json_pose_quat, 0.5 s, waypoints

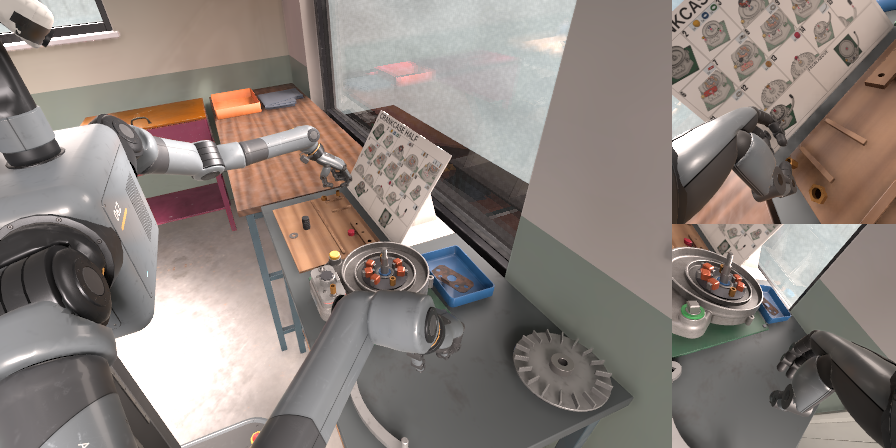R 532 -253 133, -2 -2 -100, 91 42 -2, 30, tips 17 24 124, 26 70 125, 6 70 125, -13 40 67. L 647 525 47, 0 -2 -100, -97 25 0, 12, tips 17 -26 108, 26 -66 109, 6 -44 74, -13 -40 66. Base. Camera 286 -575 702, 24 78 -58, 93 -35 -8
{"right": {"position": [0.532, -0.253, 0.133], "rotation": [0.002, -0.538, -0.843, 0.012], "gripper": 0.030, "thumb": [0.017, 0.024, 0.124], "index": [0.026, 0.070, 0.125], "middle": [0.006, 0.070, 0.125], "ring": [-0.013, 0.040, 0.067]}, "left": {"position": [0.647, 0.525, 0.047], "rotation": [0.005, 0.610, -0.792, 0.007], "gripper": 0.012, "thumb": [0.017, -0.026, 0.108], "index": [0.026, -0.066, 0.109], "middle": [0.006, -0.044, 0.074], "ring": [-0.013, -0.040, 0.066]}, "base": [0.000, 0.000, 0.000]}

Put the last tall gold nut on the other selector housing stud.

{"right": {"index": [0.025, 0.070, 0.125], "middle": [0.006, 0.069, 0.124], "ring": [-0.013, 0.040, 0.068]}, "left": {"position": [0.651, 0.533, 0.014], "rotation": [0.002, 0.611, -0.792, -0.005], "index": [0.025, -0.066, 0.109]}}
